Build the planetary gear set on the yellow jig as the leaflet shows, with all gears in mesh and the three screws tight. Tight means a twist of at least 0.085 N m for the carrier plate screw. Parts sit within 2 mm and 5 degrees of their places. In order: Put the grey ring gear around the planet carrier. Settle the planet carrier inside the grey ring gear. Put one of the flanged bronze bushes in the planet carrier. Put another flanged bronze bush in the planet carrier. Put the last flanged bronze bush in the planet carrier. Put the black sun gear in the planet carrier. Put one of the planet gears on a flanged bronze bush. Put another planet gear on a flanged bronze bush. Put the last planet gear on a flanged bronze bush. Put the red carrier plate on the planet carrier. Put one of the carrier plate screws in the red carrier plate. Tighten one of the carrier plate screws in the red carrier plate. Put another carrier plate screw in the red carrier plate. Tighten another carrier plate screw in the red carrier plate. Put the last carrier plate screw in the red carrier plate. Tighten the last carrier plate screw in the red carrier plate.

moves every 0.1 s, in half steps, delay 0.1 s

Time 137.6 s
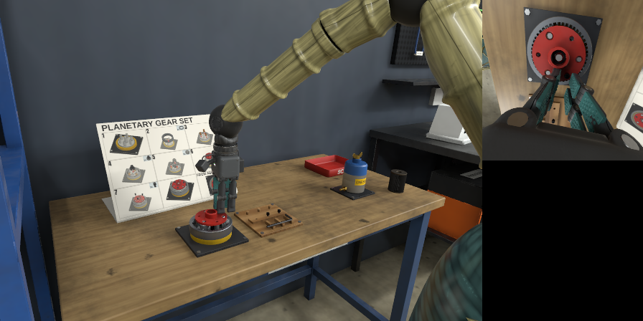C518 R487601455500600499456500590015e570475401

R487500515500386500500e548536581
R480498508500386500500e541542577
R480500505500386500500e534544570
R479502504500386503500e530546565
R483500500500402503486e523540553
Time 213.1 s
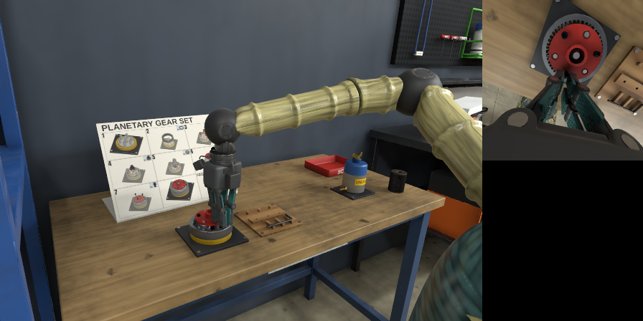C518 R487601435500600500575500567008e604522455

R500500500500500500510
R500500500500500500506
hold
hold
R499500499
R499506499
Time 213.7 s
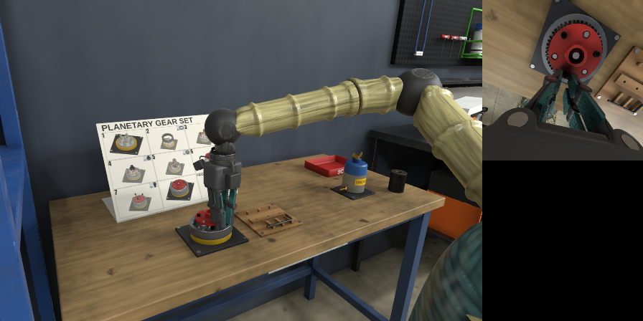C518 R487601435500600500575500567014e604522455

R500510500
hold
R500502500
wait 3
R500500500
R499498499500506500486
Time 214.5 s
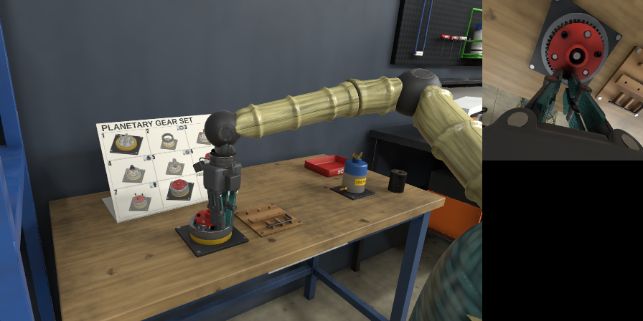C518 R487602435500600500575500567014e604522455

R493496496500538500500
R487496493500574500500e485472484
R485496493500590500500e482470481
R484496496501590501500e482466479
R484496498501590501500e481462474
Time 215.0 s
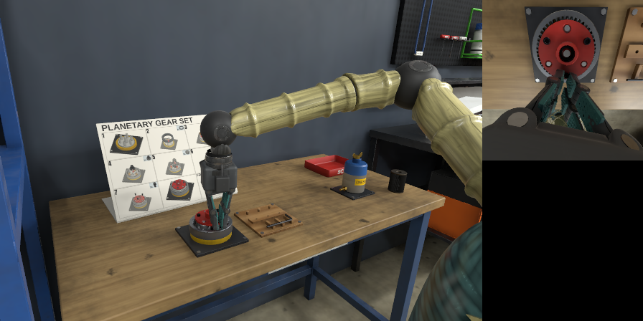C518 R484602434500600500598500518008e601517452

R486496500501578501510e483468477
R499496499501506501506e500496497
R513496499500430500500e518524519
R520502503500400500500e524540527
R517502506500396500500e527542527
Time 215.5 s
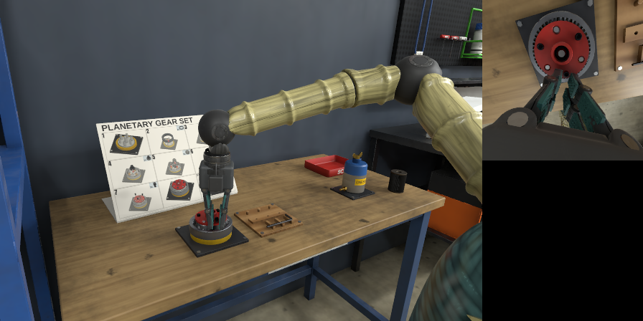C518 R484601434500600500599500513015e600514450

R516500504501398499500e521540524
R514500509501400499500e520536520
R513502513500400500500e518536519
R508500517500400500500e515536519
R504500513500420500486e508528514
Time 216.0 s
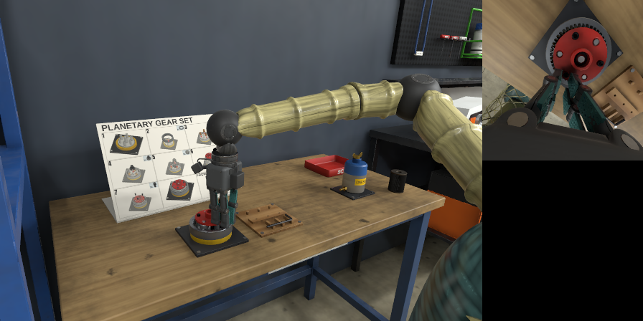C518 R488601437499600500546500589015e606525456

R500500500500492500500e499502501
R496498487500564500500e492476489
R490498484500596500500e486466483
R489498486500602500500e483464480
R486498489500602500500e482462479
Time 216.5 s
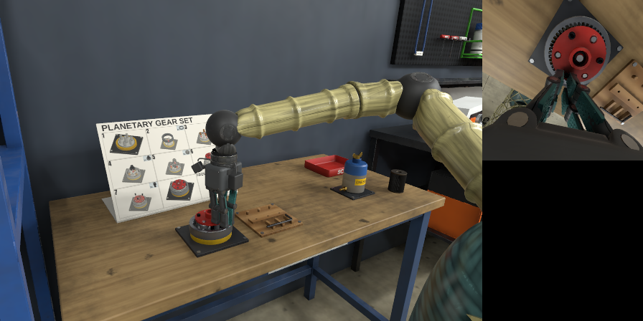C518 R487601436499600500569500572009e605524456

R483498491499602501500e480462477
R483498494499602501500e478460474
R480498497501606501500e476458473
R486498500501580501510e482468479
R500498500500498500505e503500500
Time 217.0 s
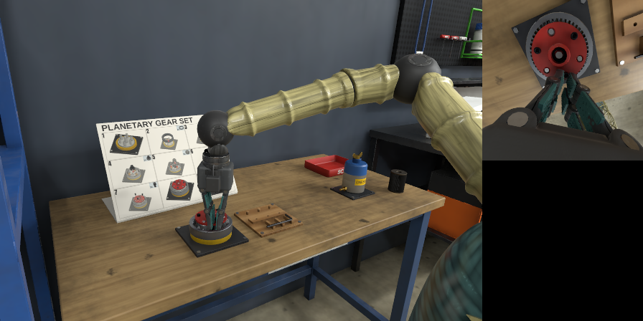C518 R482602434500600500598500480010e598512449

R513498499500424500500e520530520
R518500502500398500500e527540527
R518500504501396501500e525540526
R517500506500398500500e522538523
R514500511501400499500e518538521
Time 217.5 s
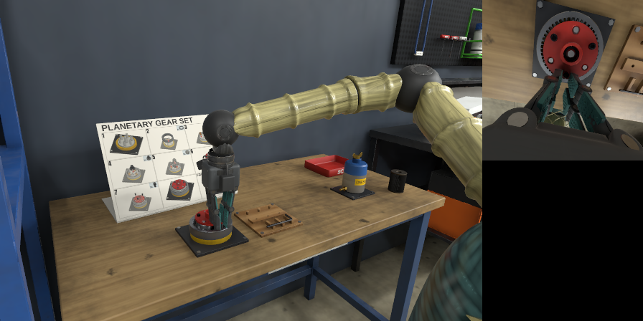C518 R486601435499600500585501553014e603519453

R511500514501400499500e515536519
R508502514500400500500e512536519
R503500511500432500486e508524511
R499500499500510500500e497496497
R493498487500574500500e490474487
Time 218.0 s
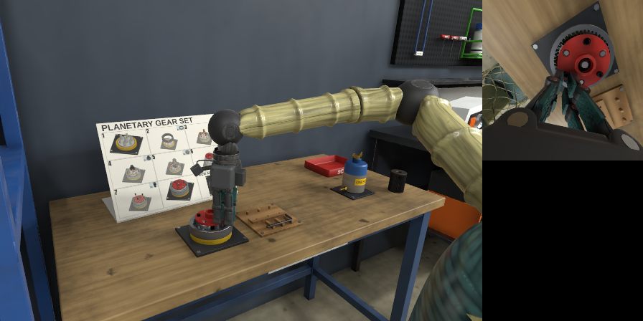C518 R488601438499600500526500597009e607529458

R490498484500598500500e486464483
R487498487500600500500e483462480
R486498489500600500500e479462479
R483498491499602501500e480462477
R482498496499604501500e478460474
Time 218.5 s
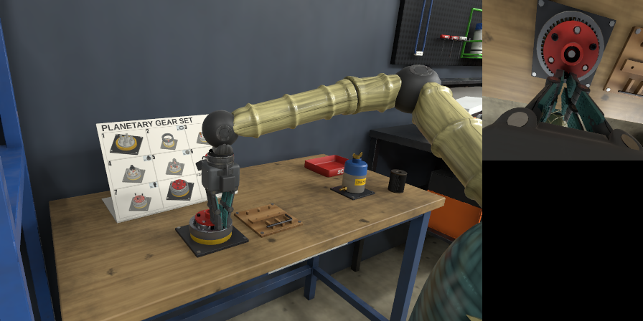C518 R485601434500600500593500538009e602520454

R480498500501608501500e476460473
R487498501501568501510
R503498500501480501505
R516498499501414501500e521530521
R520498500500396500500e525542529
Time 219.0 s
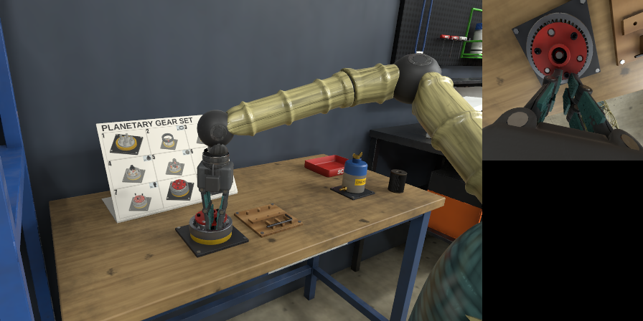C518 R484601434499600500599501510014e600516451

R517500506501396499500e522542526
R515502510501398499500e521538521
R513502510500400500500e520536520
R510500513500400500500e517536520
R510500516501400499500e511536517
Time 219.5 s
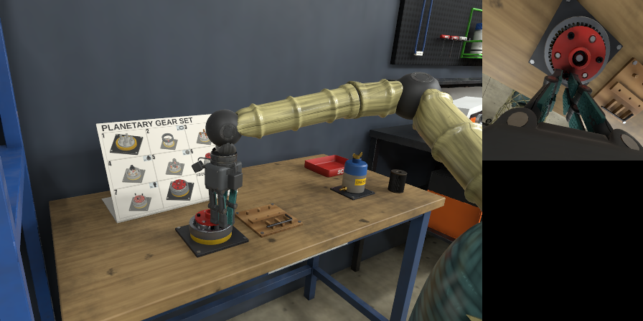C518 R487601436499600500556500583014e605524456

R503500509500446500486
R497500494500528500500
R493500484500582500500e489470486
R490498484500598500500e486466483
R487498487499600501500e482464481
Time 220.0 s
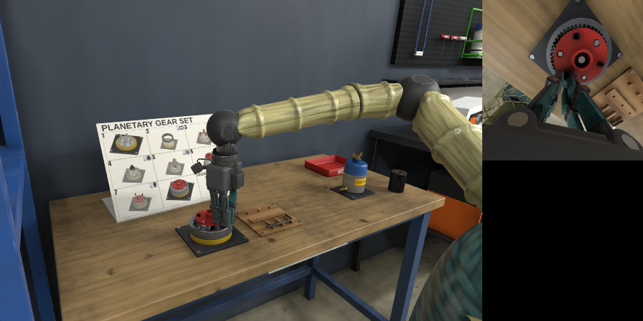C518 R487601436499600501560500580009e606526457

R485498490499602501500e479462479
R482498493500604500500e478462477
R482498496500604500500e478462474
R480498500500606503510e479460473
R492498500501550501505e490480487
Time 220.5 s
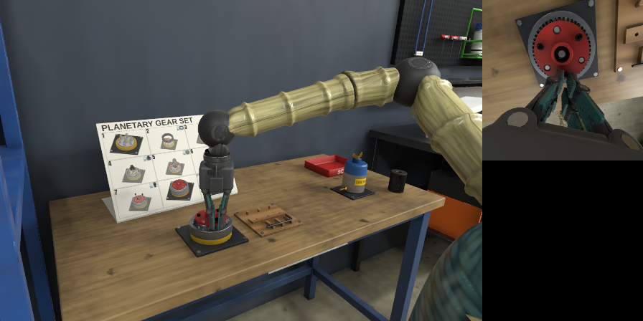C518 R483601434500600500600500494009e600515451

R507498499500462500500
R517502500500408500500e524536524
R518500504500396500500e527542527
R517500506500396500500e524540524
R514500509500398500500e521538521
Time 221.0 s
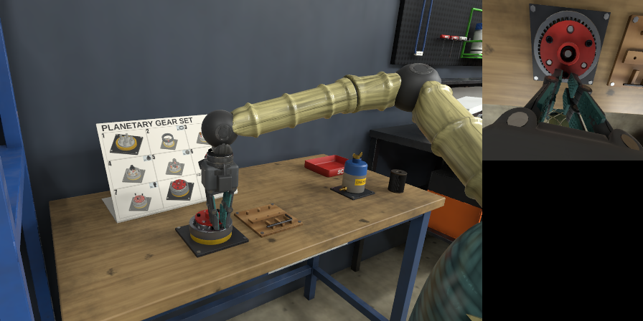C518 R485601435499600500590500543014e602519453

R514500511501400499500e517536520
R511500514501402499500e515536519
R505500514500404500486e513534516
R500502506500462500500e504514507
R496500493500542500500
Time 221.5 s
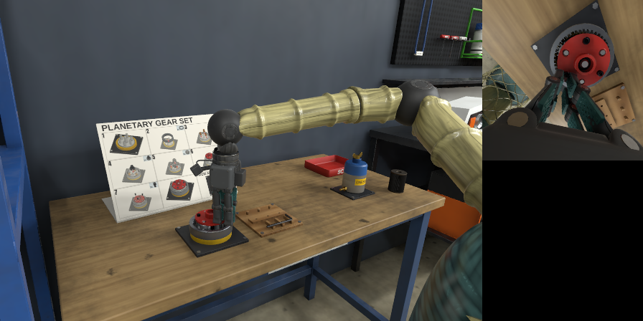C518 R488601438499600500524500597009e607529458

R492500486500588500500e487468484
R489498486500600500500e486466483
R487498487500600500500e483464480
R485498490500602500500e480462477
R482498493500604503500e480462477
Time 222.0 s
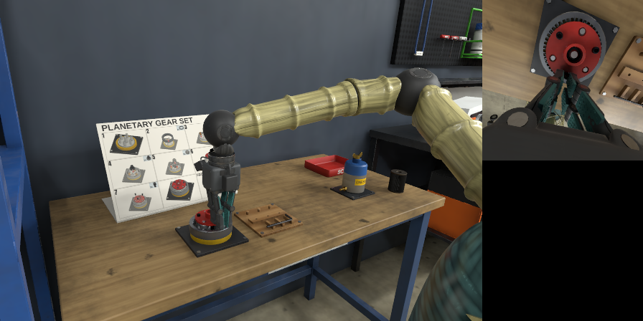C518 R486601435500600500587500549009e603522455

R480498497501606501500e478458474
R480498500501604501500e476460473
R487498501501570501500
R496498501500528500500
hold
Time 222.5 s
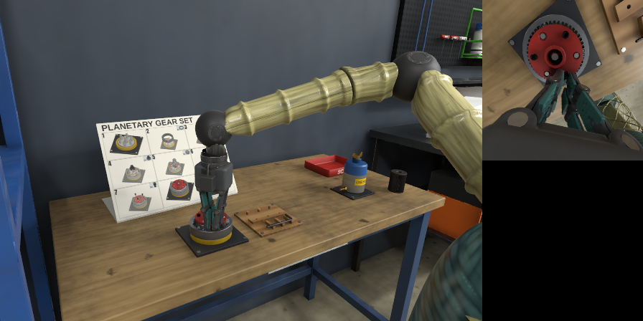C518 R482601434500600500595500469009e597512448

R500498500
R500498500501496501510
R507498499501462501505
R514498497500418500500e520530523
R518500499501398499500e522542529
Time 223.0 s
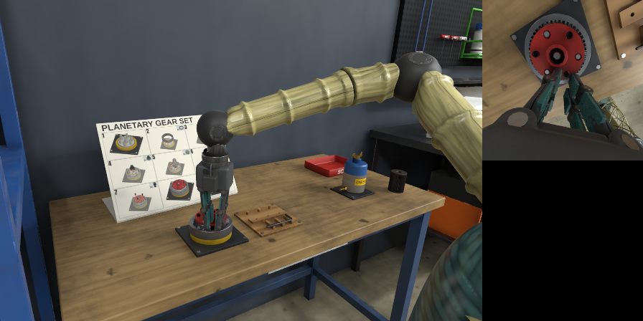C518 R483601434499600500599501489014e598513449

R518500504501396499500e522542526
R517500506500398500500e521538521
R514500509500398500500e520536520
R513500513501400499500e515536519
R510500516500402497500e512536519
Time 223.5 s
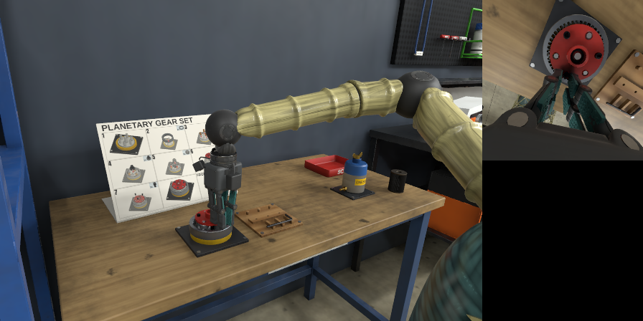C518 R488601436499600501557500582014e606525457

R505500514499410499486e508530514
R500500503500476500500e503506503
R496500490500556500500
R492498483500592500500e487468484
R487498484500598500500e485468484
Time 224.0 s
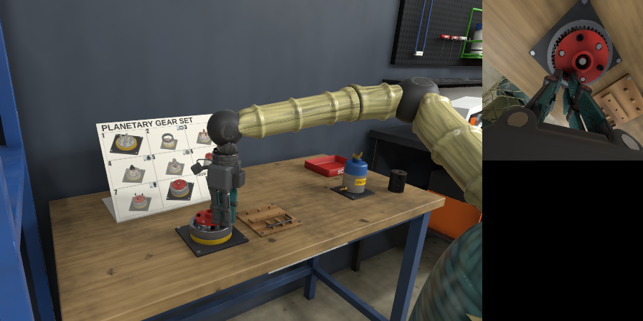C518 R488601437500600500551500586014e606527457

R486500489500600500500e482466481
R485498490500602500500e482464479
R482498493501604501500e480462477
R480498497501606501500e478460474
R483498500499592501510
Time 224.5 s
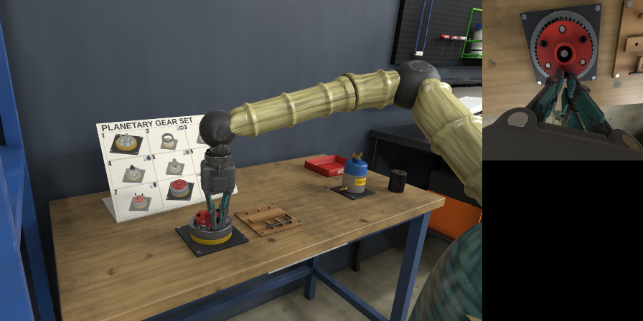C518 R483601434500600500600500496009e599515451

R497498500500516500505
R513498499501434501500e517522517
R518500502501400501500e527540527
R518500507500396500500e525542526
R517502506501396499500e522540523
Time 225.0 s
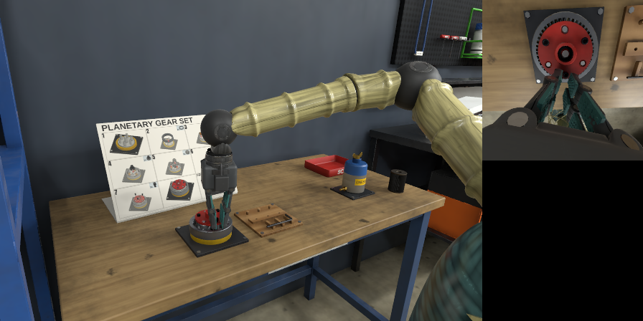C518 R485601435499600500591500541014e603520454

R514500509500398500500e518538521
R511500511500400500500e515536519
R510500516501402499500e514534517
R504500513501420499486e507528513
R500500500500494500500e501502501
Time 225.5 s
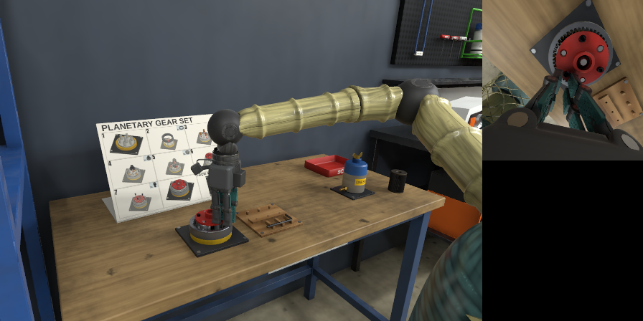C518 R488601438499600501530499595014e606528458

R494500489499566501500e492476489
R490500484500596500500e486466483
R489500486500600500500e482466481
R486498489499600501500e480464480
R483498491499602501500e479462479
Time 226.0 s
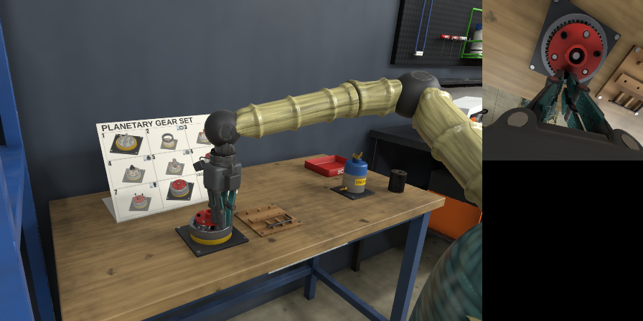C518 R486601435499600501581500558009e604523455

R480498494499604501500e478462477
R480498497500606500500e478460474
R486498500501580501510e483470480
R500498500501498501505e503500500
R513498499500424500500e518528519
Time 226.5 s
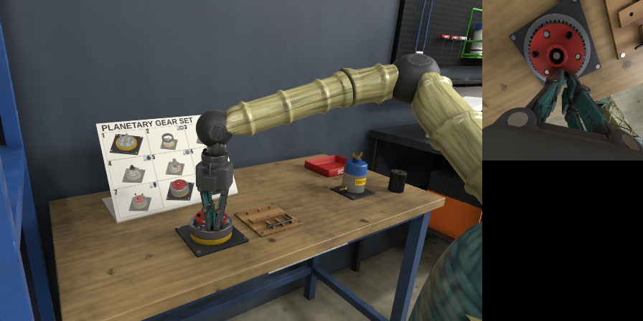C518 R482601434500600500598500481016e598513449

R520500503500398500500e525540526
R518502504500396500500e525540526
R515500507500398500500e521536521
R514500511501398499500e517536520
R511500514501400499500e515538519
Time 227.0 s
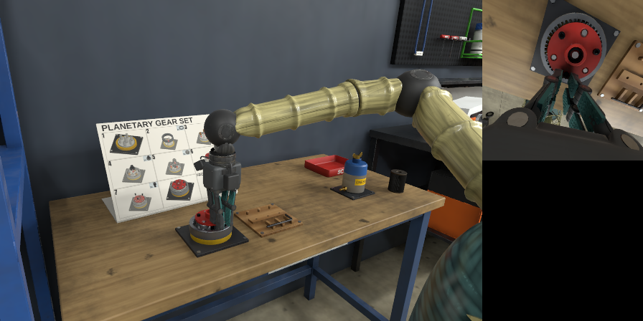C518 R487601436499600501566500575014e605525456

R508502514500402500500e514536517
R504502510500432500486e508524511
R499498499500510500500e499496499
R493500487500574500500e487474487
R489498486500598500500e486464483
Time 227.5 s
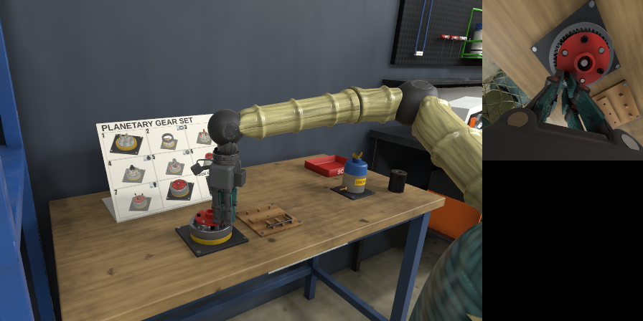C518 R488601437499600500548500588009e606527457

R486498486500602500500e483462480
R485498490500602500500e480462480
R482498493499604501500e480462477
R482498496500606503500e479460476
R480498500501606501500e478460474
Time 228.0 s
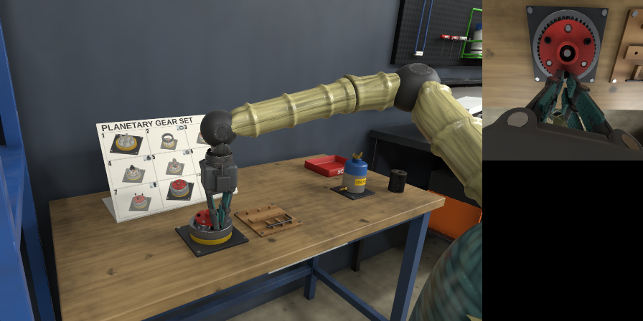C518 R484601434500600500598500518009e601519453

R487498501501566501510
R503498500501480501505
R516498499501416501500e520530520
R520500503500396500500e524542527
R517502506501396499500e521542524
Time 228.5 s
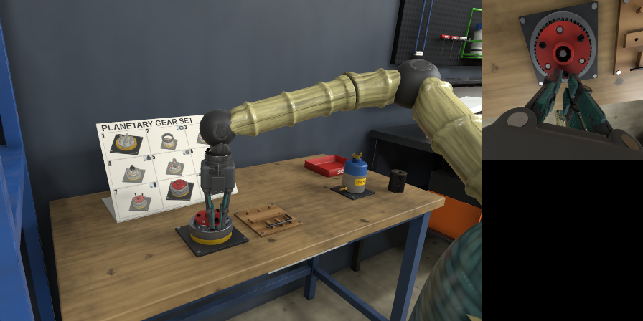C518 R484601434499600500598501520014e601517452

R514500509501398499500e521538521
R513500510500400500500e518536519
R511500514500400500500e517534517
R508500514501400499500e511534517
R503500509501446499486e503518509
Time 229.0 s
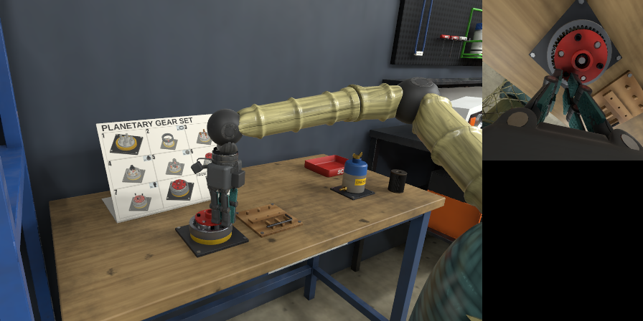C518 R488601438499600501530500596014e607529458

R497500494500528500500e496490496
R493500484500582500500
R490500484499598501500e486466483
R487498487499600501500e485468481
R485498490499602501500e480466480
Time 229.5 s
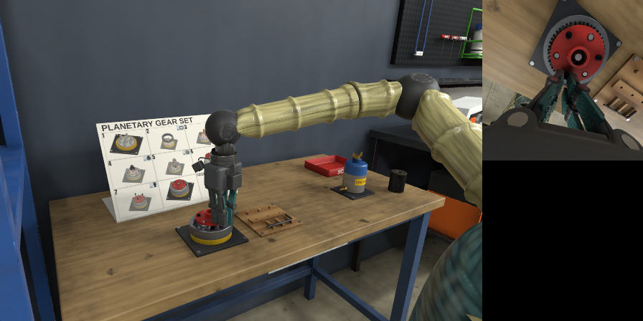C518 R487601435499600500574500567009e605525456

R483498491500602500500e479462479
R482498496500602500500e478462477
R482498498501604501500e478462474
R489498500501556501510e489478486
R504498499500468500505e510510507
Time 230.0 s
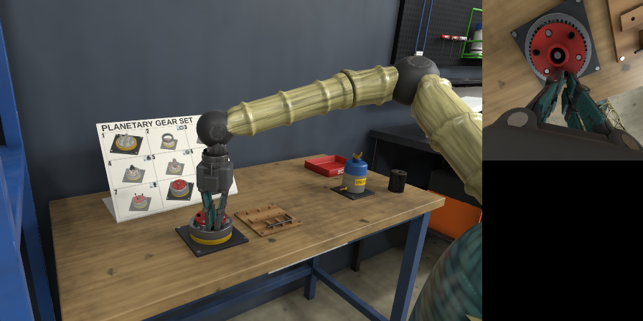C518 R482601434500600500598500480009e599515450

R517498500500410500500
R521502505500396500500e525540526
R517500506500396500500e524542527
R514500509500398500500e522540523
R513500510500400500500e518536519
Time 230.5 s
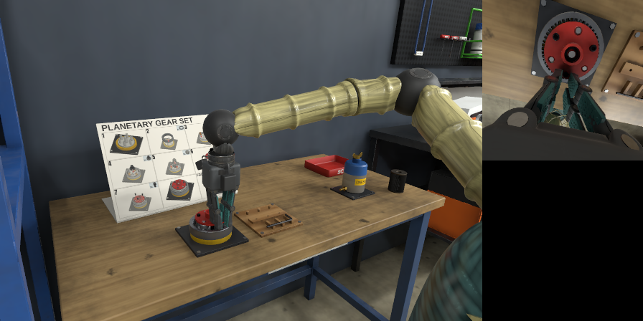C518 R487601435499600500575500566014e604524456

R511500514500402500500e514536517
R507500516500402500500e510534516
R503502511501428499500e506524511
R501500504500468500500
R500498500500492500500
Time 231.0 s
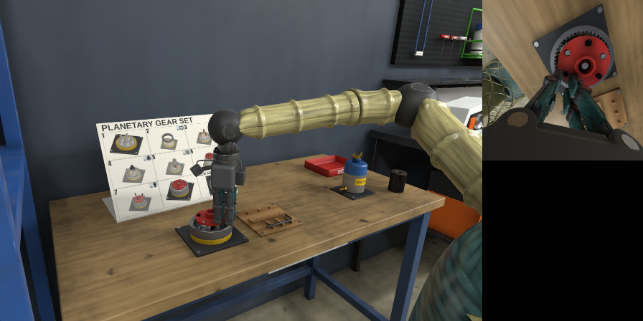C518 R488601439499600500515500599014e607531459

hold
R499500499500502500486
R497500494500528500500
R496500487500566500500e492476489
R493500484500592500500e489470486
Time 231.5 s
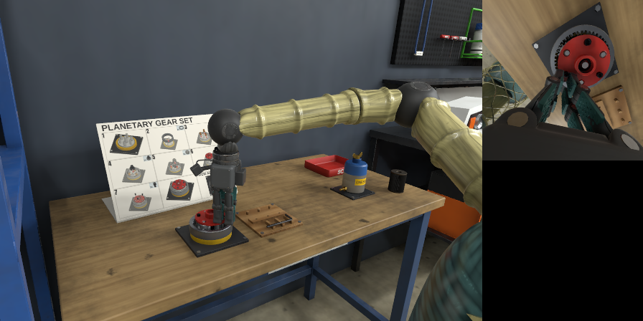C518 R488601438499600500529500596009e607530459

R489498486500600500500e487468484
R487498487500600500500e482466481
R485498490500600500500e480464480
R482498493499602501500e480462477
R482498496500604503500e479460476
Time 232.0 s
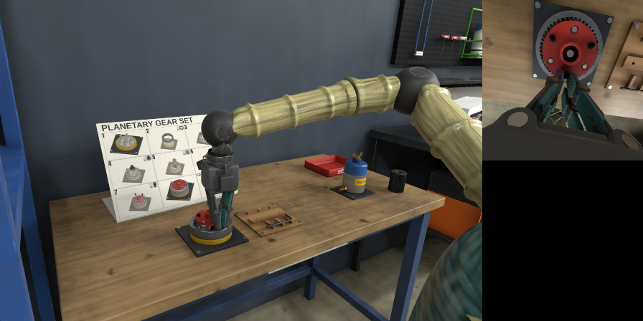C518 R484601434500600500597500522009e601519453

R480498500501602501510e479462476
R492498500501548501505
R507498499501464501500
R517500500500412500500e522534523
R518502504500398500500e524544527
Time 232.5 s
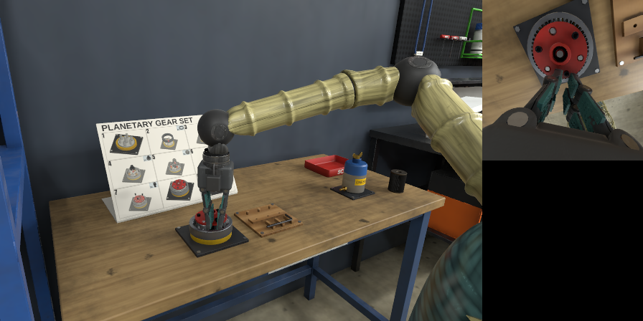C518 R483601434499600500600501503014e599515451

R517502506501396499500e524540524
R515498507501398499500e520536520
R513498510500400500500e515536519
R511502514500402500500e515536519
R507502516500402500486e510534516
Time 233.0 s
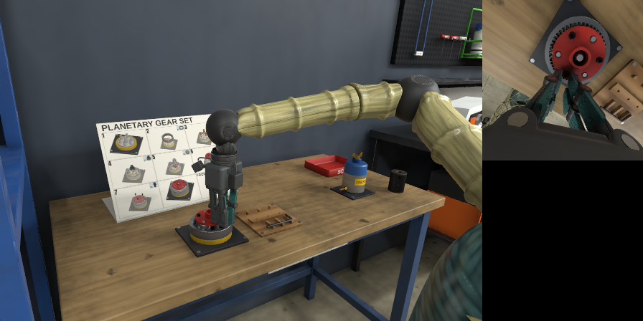C518 R488601436499600500554500584014e605526457

R501500507501454499500e504516507
R497500494500534500500
R492500486500584500500
R489500486500600500500e483466483
R486500486500602500500e485470484
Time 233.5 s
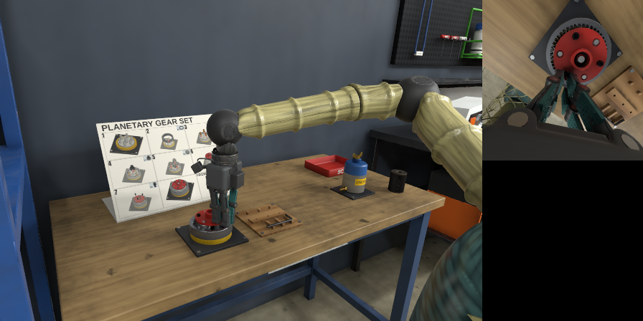C518 R487601436499600501561500579009e606526457

R485500490499602501500e482466481
R482498493499602501500e479462479
R480498497500604500500e478462477
R480498500501602501510e479462476
R492498500501548501505
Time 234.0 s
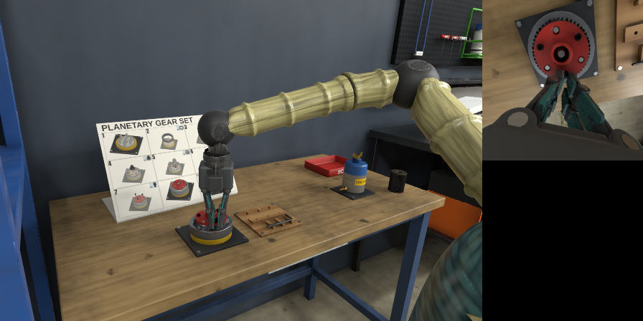C518 R483601434500600500600500493009e600517452

R507498499501464501500
R517498500500412500500e524534522
R518502504500396500500e527544527
R517502506500396500500e524540524
R515500507500398500500e521536521
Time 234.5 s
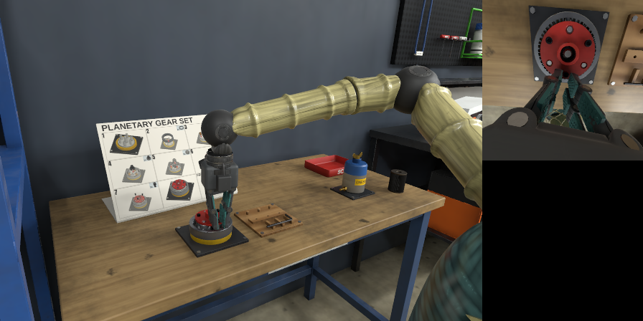C518 R486601435499600500587500550014e603522455

R513500510500400500500e515536519
R511500514501402499500e514536517
R507500516501402499486e510534516
R501500507500452500500
R497500494500534500500
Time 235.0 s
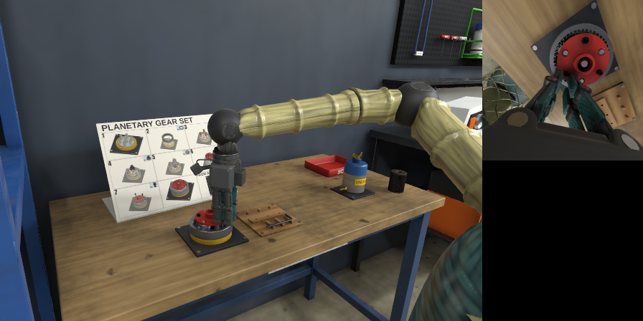C518 R488601438499600500524500597009e607530459

R492500486500586500500e489470486
R489500486500600500500e485468484
R487500487500600500500e482466481
R485500490499602501500e480464480
R482500493499604501500e479462479
